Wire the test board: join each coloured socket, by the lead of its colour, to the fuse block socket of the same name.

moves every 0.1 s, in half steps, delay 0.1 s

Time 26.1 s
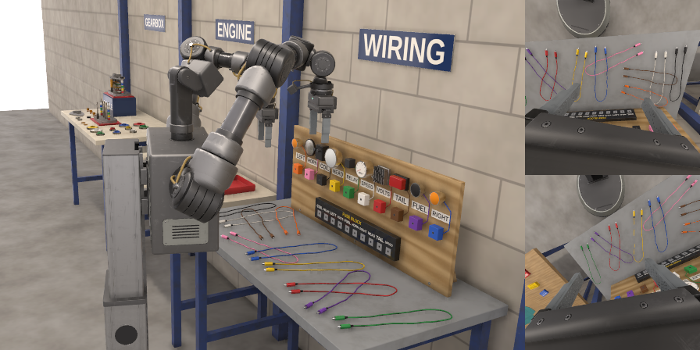C516 R545590679500600500479500598110e506531625 L505613763500600500479500598110e443539780

hold
R500496500 L500496500
R500488500e500488500 L500488500e500488500
R500474500e501474498 L500474500e500474500
R499462497e504460498 L500462500e502460501
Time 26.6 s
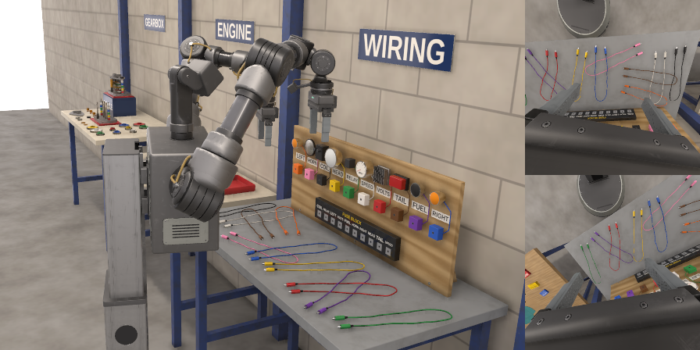C516 R545588679500600500479500598110e506530626 L505612764500600500479500598110e443538780

R499452497e497454501 L499452497e500454500
R501442498e489452507 L499442497e499448495
R500442500e488452509 L500442500e497448493
R499448502e495454504 L500448500e499452497
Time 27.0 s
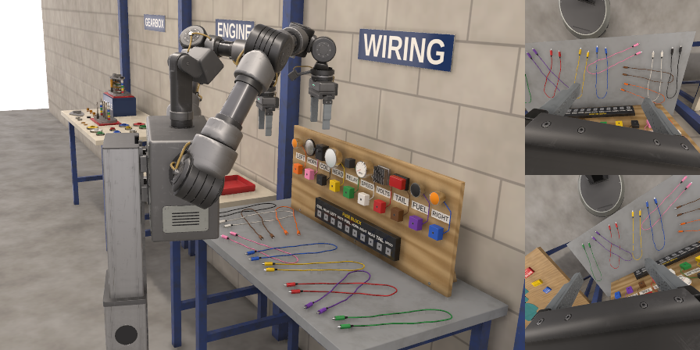C516 R545578679500600500479500598110e505522626 L505602763500600500479500598110e443529779

R498454499e500454500 L498454499e500454500
R500458500e504454498 L500458500e501456503
R501458498e503454499 L500458500e501456503
R500456500e502454501 L501456498e502454501
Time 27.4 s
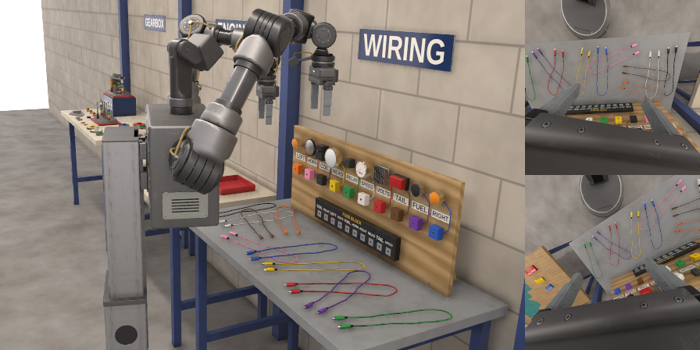C516 R545569679500600500479500598110e504513626 L505593764500600500479500598110e443520779

R500452500e500454500 L499452497e500454500
R498454499e500454500 L498454499e500454500
R500456500e501456498 L500456500e500456500
R500456500e500456500 L500454500e500454500
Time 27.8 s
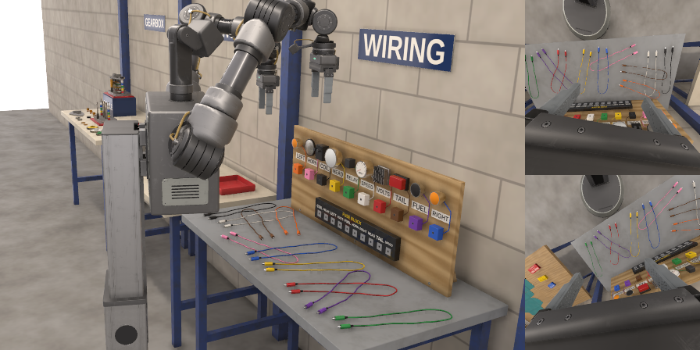C516 R545560679500600500479500598110e505503626 L504584763500600500479500598110e443511779

R501456498e500456500 L500454500e500456500
R501456498e500456500 L500456500e500456500
R500456500e501456498 L500458500e500456500
R500460500e505456496 L498460499e501458503
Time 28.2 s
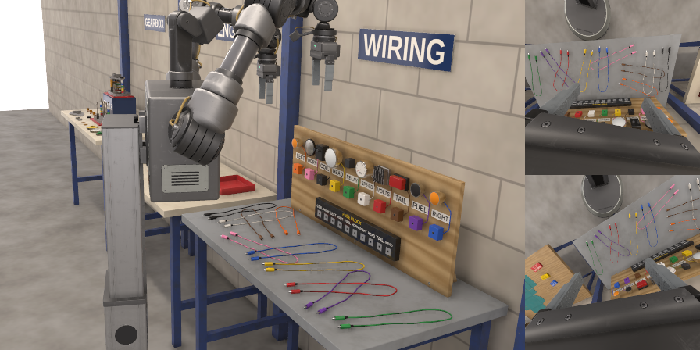C516 R545551679500600500479500598110e504495626 L505575764500600500479500598110e443502779

R498468499e514458492 L498468499e503462507
R500480500e511472493 L501480498e503476507
R500492500e507488497 L503492499
hold
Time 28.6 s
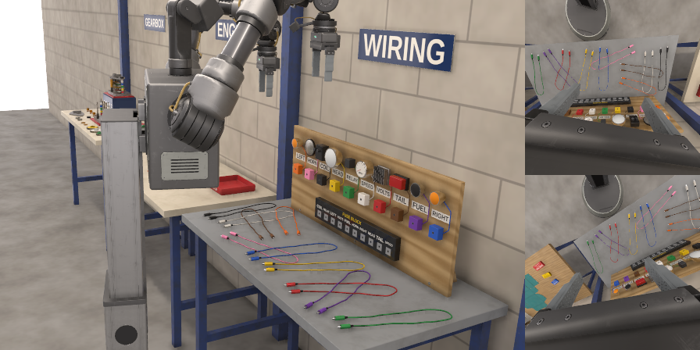C516 R545546679500600500479500598110e506487625 L504569763500600500479500598110e443495780

hold
hold
hold
hold
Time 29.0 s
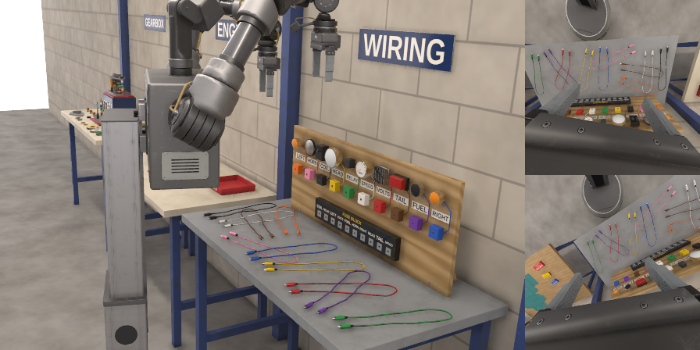C516 R545546679500600500479500598110e506487625 L505570764500600500479500598110e443495780

B500500505
B501500514
B501500525
L496500502 B501500536
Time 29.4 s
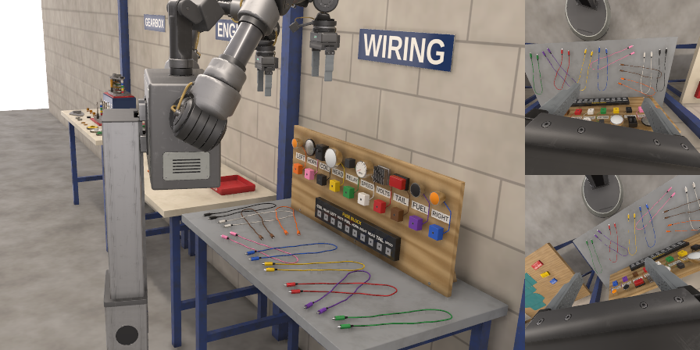C516 R544546681500600500477500597110e507487627 L502569765500600500477500597110e441495780

R497498505 L495500504 B502500546
B502500555
L496500502 B502500562
B503500569
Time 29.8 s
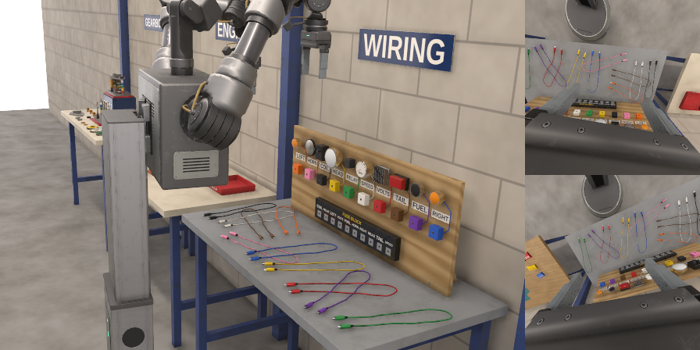C516 R539546697500600500463500593110e509487636 L485569774500600500463500593110e425495780

R498500499 B503500574
B503500579
L498498499 B503500581
B504500582
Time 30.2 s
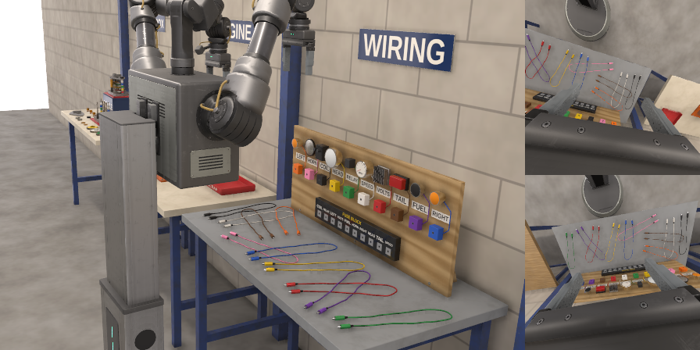C516 R527546719500600500444500583110e511487653 L458570782500600500444500583110e398495775

B503500582
B503500580
B503500576
B503500571
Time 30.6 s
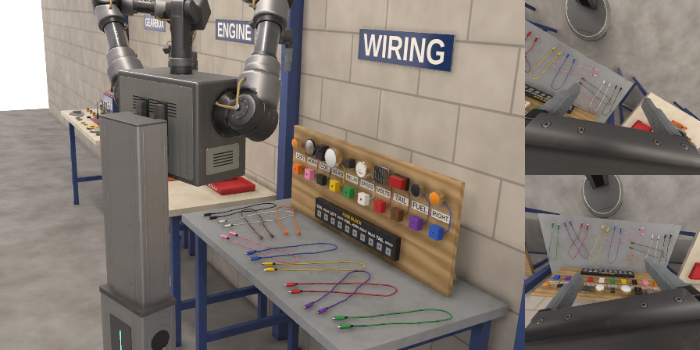C516 R508546739500600500426500567110e509487671 L426569784500600500426500567110e370495763

B503500565
B502500557
L503500499 B502500549
B502500539
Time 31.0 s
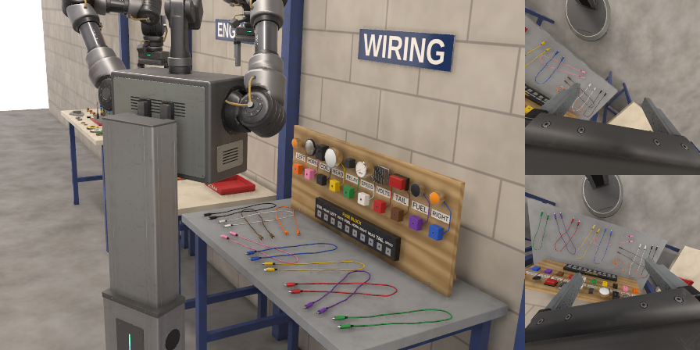C516 R491546752500600500415500552110e504487685 L402569781500600500415500553110e350495749

R504498498 B501500527
L504498500 B500500517
R507500497 L507498500 B502500507
B512500501
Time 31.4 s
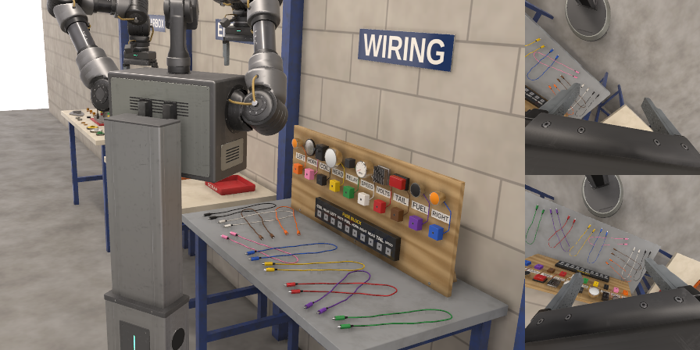C516 R484546755500600500411500546110e501487692 L393569778500600500411500546110e341495741

B526500499
B540500500
B545500501
B541500501
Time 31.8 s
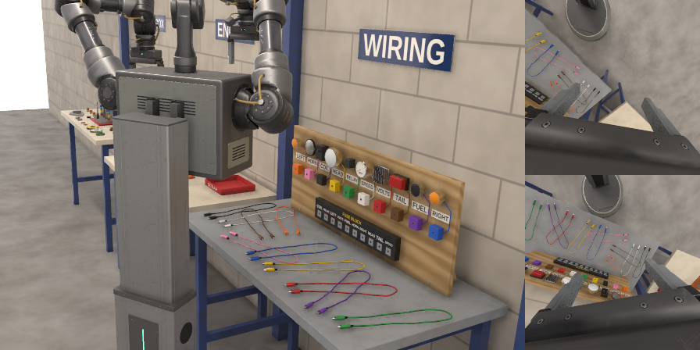C516 R489545764500600501411500546110e506487700 L399569787500600501411500546110e346495749

B528500501
B512500499
B502500491
B500500477
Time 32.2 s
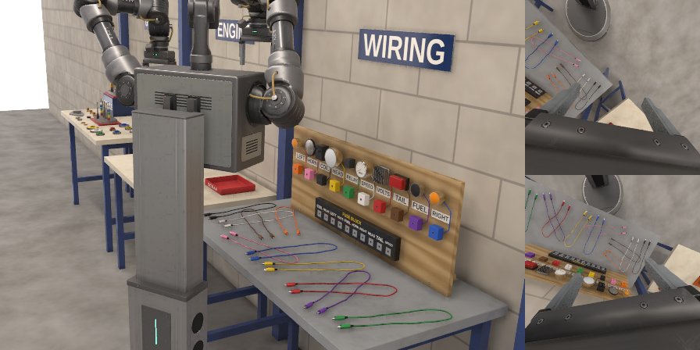C516 R497547779499600498411500546110e512487711 L406570802499600498411500546110e352495760

B502500462
L505498496 B503500449
R521510520 L520508521 B504500438
R525514532 B506500430
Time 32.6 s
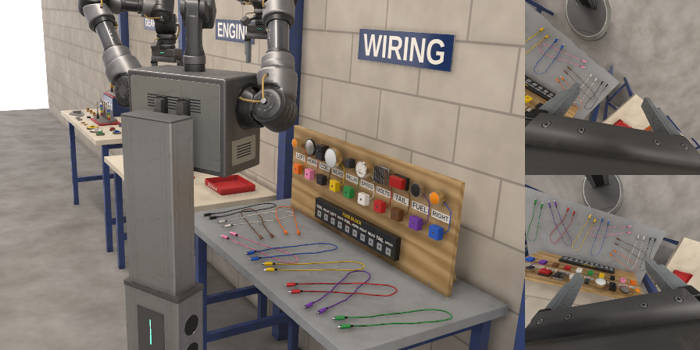C516 R504544766501600501417500556110e515487705 L417568800501600501417500556110e361495770

B507500426
B507500424
R490490478 B505500425
B504500429
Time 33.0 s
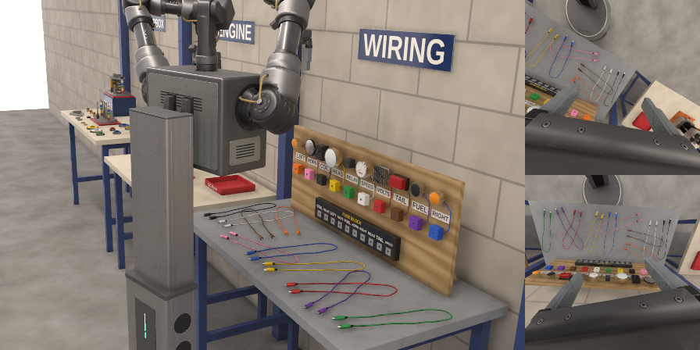C516 R530547758500600499432500573110e523487693 L452570810500600499432500573110e387495789

B504500434
B505500443
B504500453
B503500467
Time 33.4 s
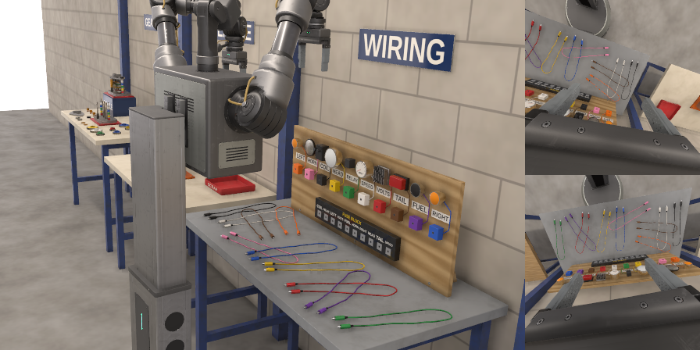C516 R545546741500600500446500584110e527487679 L478569806500600500446500584110e412495800

R494498499 L494498499 B502500482
R488496493
R489496496
L493500500
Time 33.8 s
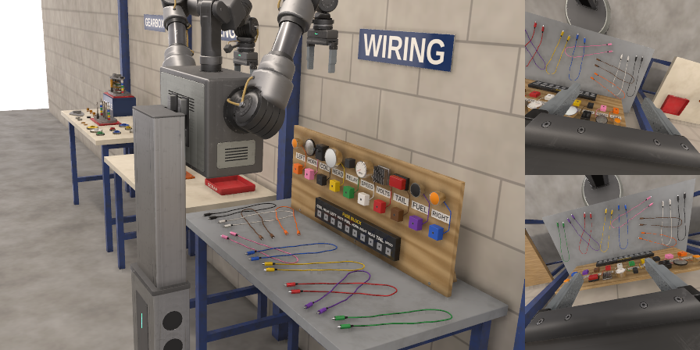C516 R548546737500600500450500587110e528487675 L484569806500600500450500587110e421495803

hold
hold
hold
hold
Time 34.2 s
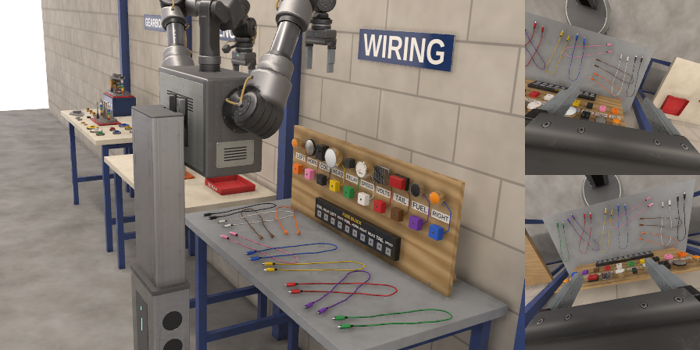C516 R548546738500600500450500587110e528487675 L484570807500600500450500587110e420495803

hold
hold
hold
hold
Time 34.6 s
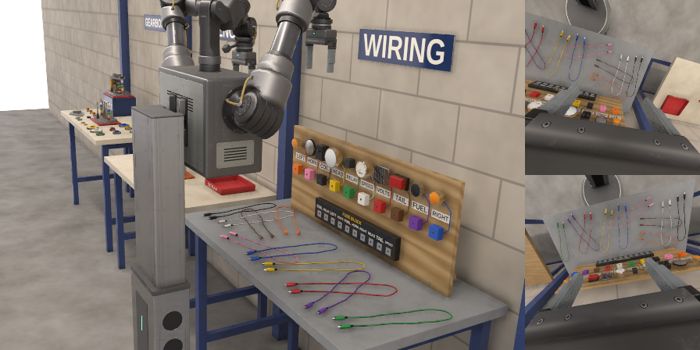C516 R548546737500600500450500587110e528487675 L483569806500600500450500587110e420495803

hold
R502504501499498502500
R497508501501496503500
R493514503500492504500
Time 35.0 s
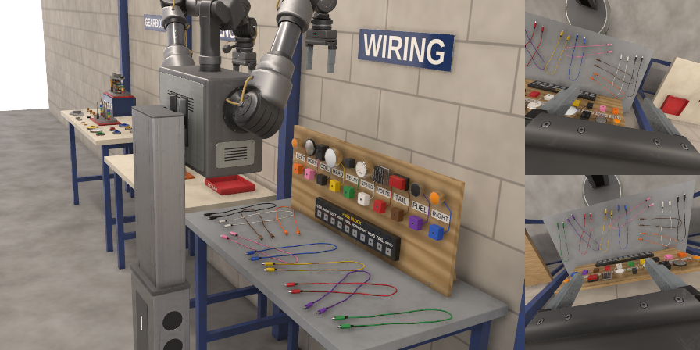C516 R548546738499600499449500586110e528487675 L484570806500600500450500587110e420495803

R492522505500488507500
R490530508499484509500
R490536513500480512500
R487540513501478514500
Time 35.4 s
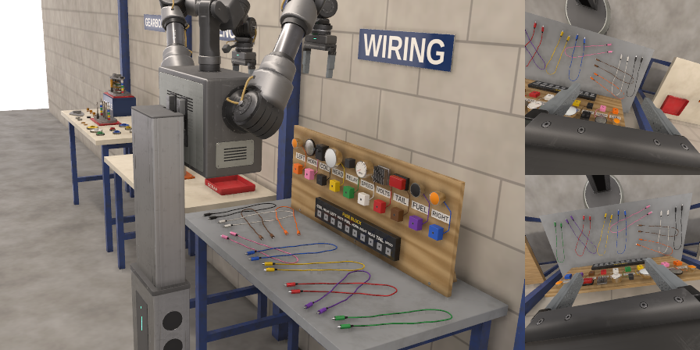C516 R546551739495600499442497581110e532489676 L484569806500600500450500587110e420495803

R483546513501476517500e549532511
R476548513505472519500e557538513
R472552516507468520500e560544513
R469552517509466524500e562550509
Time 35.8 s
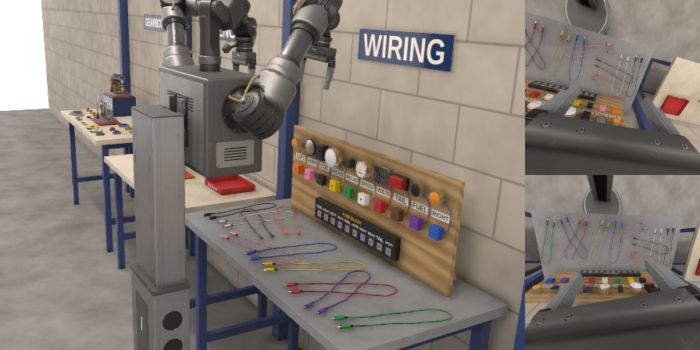C516 R542560742483599499429489570110e540494678 L484570806500600500450500587110e420495803

R466552517511466525500e565554508
R464550518514466527500e568562508
R461548519518464529500e570570504
R459544518521464531500e571580503
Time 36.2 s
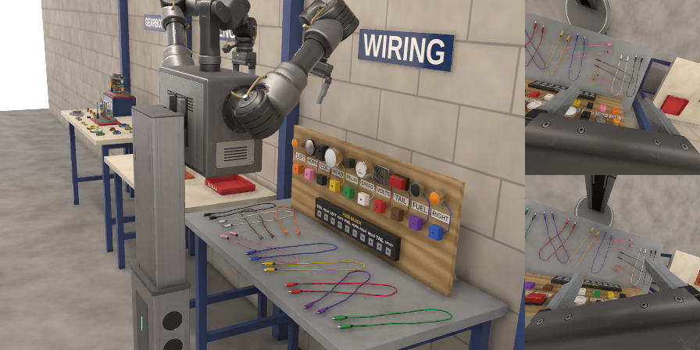C516 R535570746467594501419471550110e553505680 L484569806500600500450500587110e420495803

R457538517525466532500e571588503
R459532518530468532500e570594495
R462526517536470533500e570604493
R466520517539474535500e567616489
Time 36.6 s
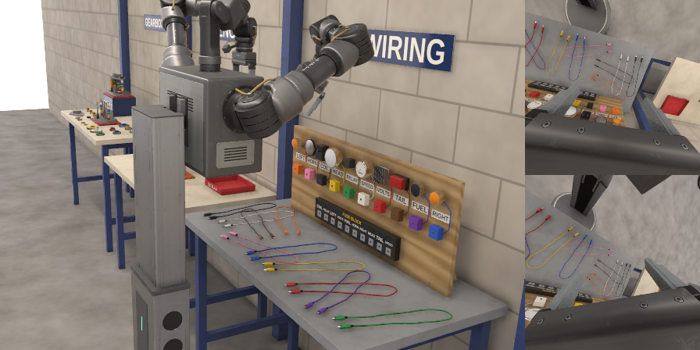C516 R527578750447584507419447523110e566521680 L484570806500600500450500587110e420495803

R475514518542478535500e560620485
R484508516545484534500e552624480
R494502518548490533500e544628473
R507500516549496531500e540638468
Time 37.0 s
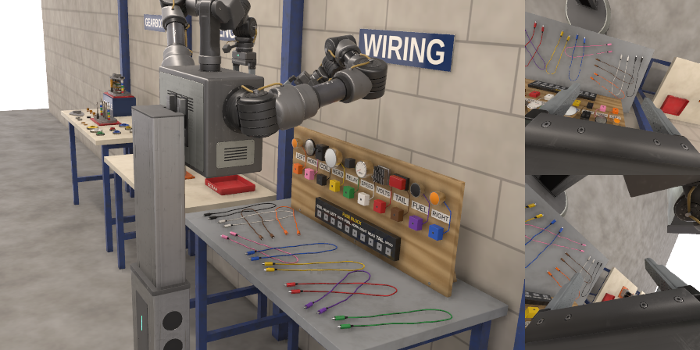C516 R523580753427566520432427493110e578544677 L484569806500600500450500587110e420495803

R522500513550502530500e528642461
R536500510551510528500e522646452
R552504506550516525500e512644444
R567510501548524522500e500646437
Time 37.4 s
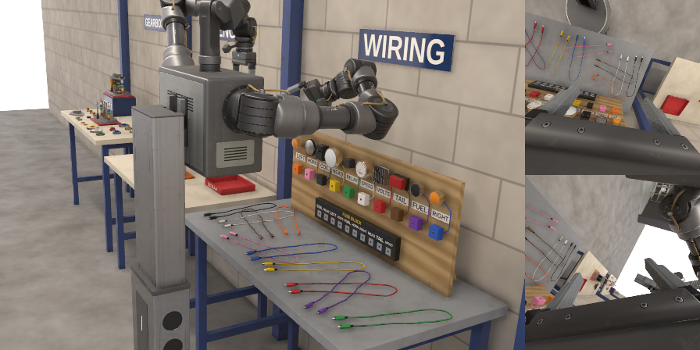C516 R527580756418540541446422468110e584571670 L484570806500600500450500587110e420495803

R583518494545530518500e491640434
R594528486541536513500e480638425
R605540477536540510500e469632419
R611552466531546507500e460624415
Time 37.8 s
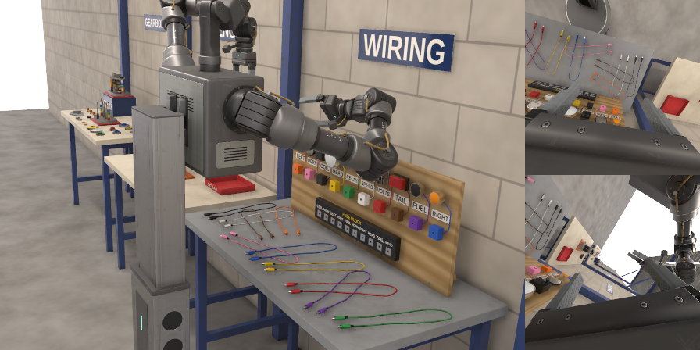C516 R544584754426515566446428457110e583599657 L484570806500600500450500587110e420495803

R618564454524550503500e449618409
R620576439520552498500e443608405
R619586426512552496500e436596404
R618596412505554491500e431586401
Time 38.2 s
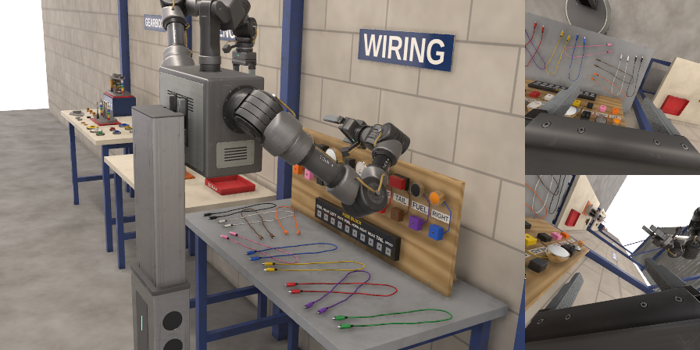C516 R568597744452502588434434465110e574622639 L484570806500600500450500587110e420495803

R611600401499554490500e427574400
R599604389494550487500e424564401
R592606378488550486500e421552402
R584604368481548484500e423540403
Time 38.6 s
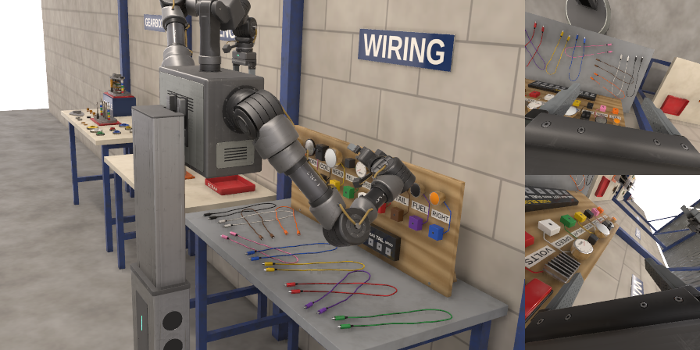C516 R589617724486506599421439492110e560637620 L484570806500600500450500587110e420495803

R570598363479544485500e424528408
R559592358475540483500e425520411
R549586359473536484500e428512415
R541578357470534484500e432504419
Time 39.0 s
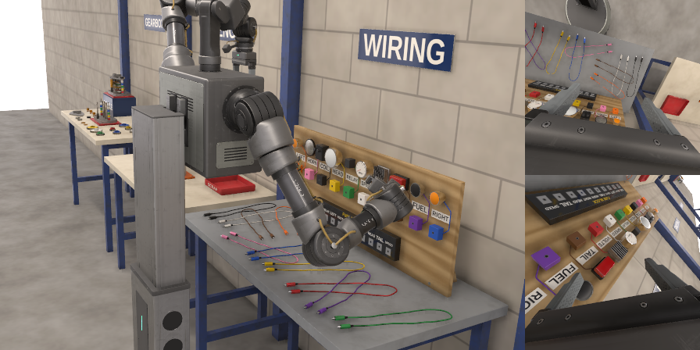C516 R603637696517521596417450525110e545643601 L484569806500600500450500587110e420495803

R532568361470530484500e436496424
R526558364470526484500e440492429
R520548370469524486500e445488437
R515538378470520487500e452486443
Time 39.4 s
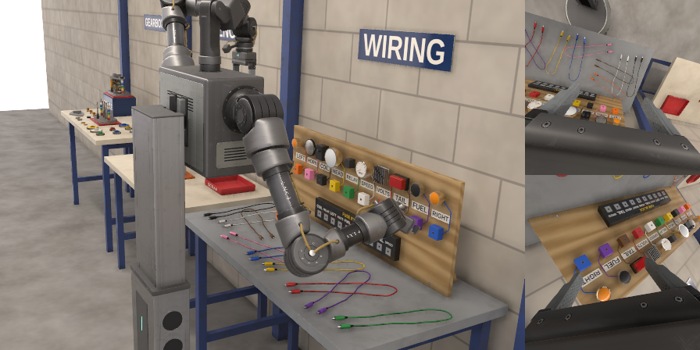C516 R609650668538537585420467550110e532643585 L484570806500600500450500587110e420495803

R508532389470518487500e456482448
R506526396471514490500e460482453
R504518407475512492500e466480459
R503514420479510492500
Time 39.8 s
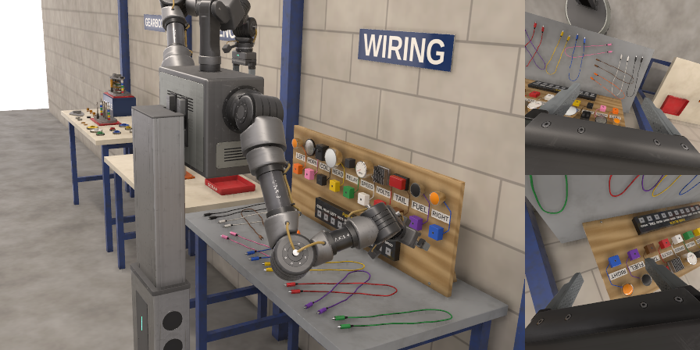C516 R610655646550549571424484564110e523640574 L484569806500600500450500587110e420495803

R502510431481510493500
R501506444482508494500
R499504455486506496500
R499504467490504497500
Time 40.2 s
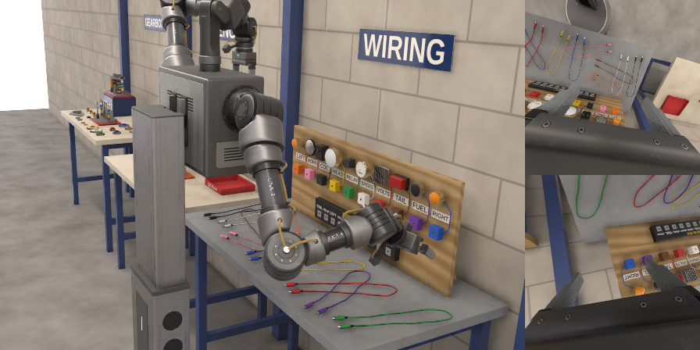C516 R611657633556555562428496569110e518636568 L484569806500600500450500587110e420495803

R499502478494502499500
hold
R502500497498500499500
hold
